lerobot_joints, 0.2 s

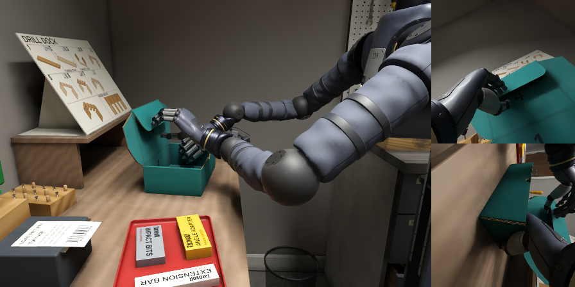R joints 39 40 -52 96 53 -36 -61, 622 -132 5, 73 -5 -69, 7 100 0, 5, tips 12 36 124, 21 56 124, 4 58 124, -13 58 121, -28 59 109. L joints 50 23 -80 92 -62 -64 111, 653 12 143, 94 -16 -30, -31 -1 -95, 23, tips 15 -27 124, 21 -66 125, 4 -64 125, -13 -67 122, -28 -69 109. Torso joints 744. Base. Camera 333 835 339, 19 -94 -27, -98 -20 0
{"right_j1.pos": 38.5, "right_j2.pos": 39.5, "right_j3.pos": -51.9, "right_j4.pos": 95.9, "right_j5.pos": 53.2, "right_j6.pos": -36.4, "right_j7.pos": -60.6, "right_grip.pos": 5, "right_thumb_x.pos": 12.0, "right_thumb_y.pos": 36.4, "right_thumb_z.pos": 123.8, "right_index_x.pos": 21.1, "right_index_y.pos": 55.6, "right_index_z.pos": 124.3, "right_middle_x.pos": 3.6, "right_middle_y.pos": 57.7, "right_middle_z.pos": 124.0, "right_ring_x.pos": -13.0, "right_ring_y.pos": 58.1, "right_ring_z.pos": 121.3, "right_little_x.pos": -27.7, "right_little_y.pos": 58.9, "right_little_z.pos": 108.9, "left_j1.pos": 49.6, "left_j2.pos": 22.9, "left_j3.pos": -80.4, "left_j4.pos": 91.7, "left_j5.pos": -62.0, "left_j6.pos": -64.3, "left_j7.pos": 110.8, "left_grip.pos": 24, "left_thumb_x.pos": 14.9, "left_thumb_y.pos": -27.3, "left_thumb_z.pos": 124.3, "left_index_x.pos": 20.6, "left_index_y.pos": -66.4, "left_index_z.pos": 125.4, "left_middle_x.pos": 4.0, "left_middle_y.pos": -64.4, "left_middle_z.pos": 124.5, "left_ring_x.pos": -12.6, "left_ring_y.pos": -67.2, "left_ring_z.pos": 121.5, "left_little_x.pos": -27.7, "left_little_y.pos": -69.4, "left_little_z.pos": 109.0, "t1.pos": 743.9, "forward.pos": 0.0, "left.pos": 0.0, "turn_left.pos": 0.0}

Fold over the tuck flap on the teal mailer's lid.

{"right_j1.pos": 37.8, "right_j2.pos": 40.0, "right_j3.pos": -52.3, "right_j4.pos": 95.8, "right_j5.pos": 53.5, "right_j6.pos": -34.2, "right_j7.pos": -62.3, "right_grip.pos": 0, "right_thumb_x.pos": 13.5, "right_thumb_y.pos": 47.9, "right_thumb_z.pos": 120.3, "right_index_x.pos": 20.6, "right_index_y.pos": 51.6, "right_index_z.pos": 123.2, "right_middle_x.pos": 3.6, "right_middle_y.pos": 55.7, "right_middle_z.pos": 124.0, "right_ring_x.pos": -13.0, "right_ring_y.pos": 55.6, "right_ring_z.pos": 120.3, "right_little_x.pos": -27.5, "right_little_y.pos": 58.5, "right_little_z.pos": 108.8, "left_j1.pos": 48.9, "left_j2.pos": 24.5, "left_j3.pos": -79.8, "left_j4.pos": 98.4, "left_j5.pos": -58.1, "left_j6.pos": -66.1, "left_j7.pos": 105.2, "left_grip.pos": 28, "left_thumb_x.pos": 14.9, "left_thumb_y.pos": -25.2, "left_thumb_z.pos": 124.3, "left_index_x.pos": 20.6, "left_index_y.pos": -68.5, "left_index_z.pos": 125.4, "left_middle_x.pos": 4.0, "left_middle_y.pos": -67.5, "left_middle_z.pos": 125.6, "left_ring_x.pos": -12.6, "left_ring_y.pos": -69.3, "left_ring_z.pos": 121.5, "left_little_x.pos": -27.7, "left_little_y.pos": -71.4, "left_little_z.pos": 109.0, "t1.pos": 743.1, "forward.pos": 0.0, "left.pos": 0.0, "turn_left.pos": 0.0}
